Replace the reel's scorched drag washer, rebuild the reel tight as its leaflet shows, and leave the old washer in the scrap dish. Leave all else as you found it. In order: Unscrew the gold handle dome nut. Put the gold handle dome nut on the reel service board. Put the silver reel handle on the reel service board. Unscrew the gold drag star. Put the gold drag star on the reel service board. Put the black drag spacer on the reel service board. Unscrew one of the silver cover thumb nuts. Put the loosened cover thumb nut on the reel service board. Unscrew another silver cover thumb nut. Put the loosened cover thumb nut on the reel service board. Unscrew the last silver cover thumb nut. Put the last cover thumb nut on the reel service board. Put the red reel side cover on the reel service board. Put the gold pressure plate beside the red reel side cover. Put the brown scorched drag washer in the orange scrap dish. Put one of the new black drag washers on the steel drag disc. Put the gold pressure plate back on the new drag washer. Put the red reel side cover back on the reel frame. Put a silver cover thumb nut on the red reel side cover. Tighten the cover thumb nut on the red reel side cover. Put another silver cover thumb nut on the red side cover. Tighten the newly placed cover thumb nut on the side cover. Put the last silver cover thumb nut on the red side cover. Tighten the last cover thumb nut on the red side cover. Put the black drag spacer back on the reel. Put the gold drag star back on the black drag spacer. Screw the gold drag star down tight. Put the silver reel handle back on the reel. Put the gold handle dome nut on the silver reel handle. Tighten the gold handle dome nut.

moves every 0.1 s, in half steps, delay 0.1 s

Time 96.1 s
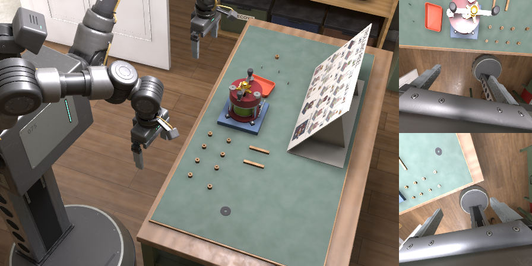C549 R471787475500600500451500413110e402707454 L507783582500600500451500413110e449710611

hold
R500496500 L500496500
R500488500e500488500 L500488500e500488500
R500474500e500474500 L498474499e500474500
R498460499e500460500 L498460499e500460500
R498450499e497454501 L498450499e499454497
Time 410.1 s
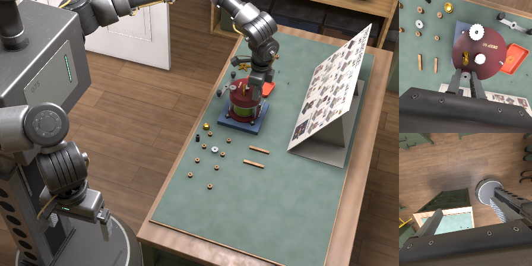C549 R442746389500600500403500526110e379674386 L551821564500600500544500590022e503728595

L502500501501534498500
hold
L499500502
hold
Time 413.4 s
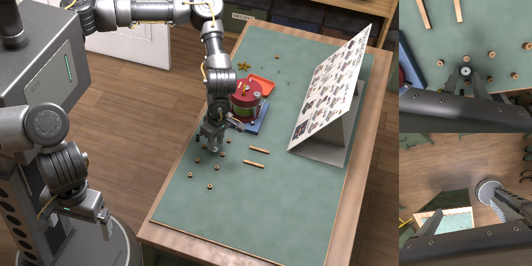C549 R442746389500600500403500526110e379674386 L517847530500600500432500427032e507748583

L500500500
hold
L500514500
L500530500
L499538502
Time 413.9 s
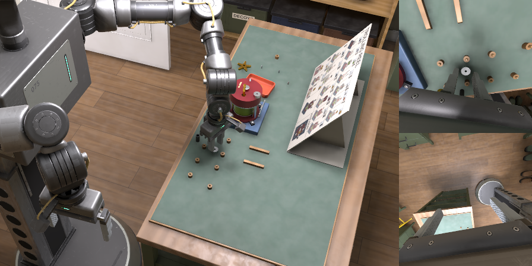C549 R442746389500600500403500526110e379674386 L517847530500600500432500427032e507749583

L500530500
L500518500
hold
hold
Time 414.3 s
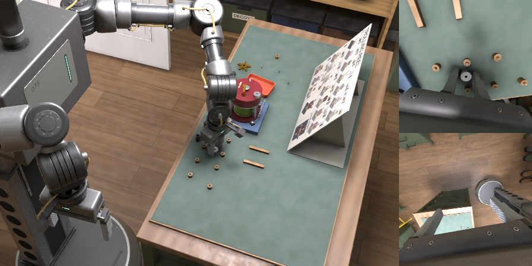C549 R442746389500600500403500526110e379674386 L517854531500600500432500427032e506753582

L500498500500500500481
hold
hold
hold
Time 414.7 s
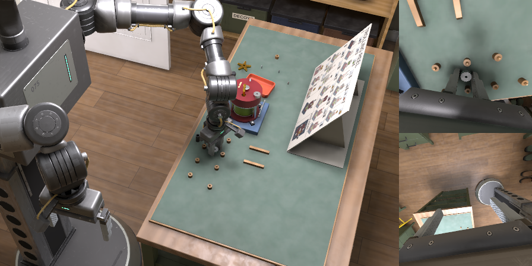C549 R442746389500600500403500526110e379674386 L517854531500600500432500427022e506753582

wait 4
L499500497
hold
hold
hold
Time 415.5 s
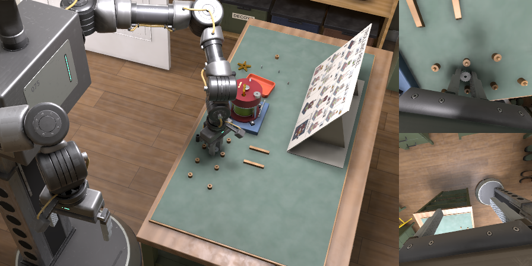C549 R442746389500600500403500526110e379674386 L517854530500600500432500427022e507753582

L502476501500496500500
L504448506500488500500
L511414519500476500500e500440527
L517396535502464501500
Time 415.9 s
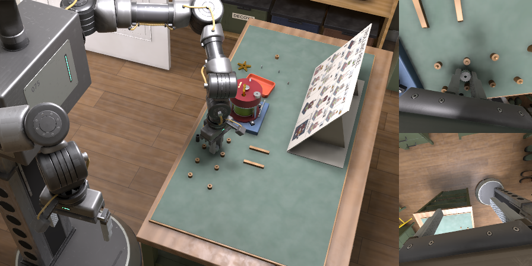C549 R442746389500600500403500526110e379674386 L518849530500600499434500425022e507751583

L528384549500458500500e488420548
L534390563500456500500e482420556
L540396575500456500500e476418559
L543402581502456501500e472420553
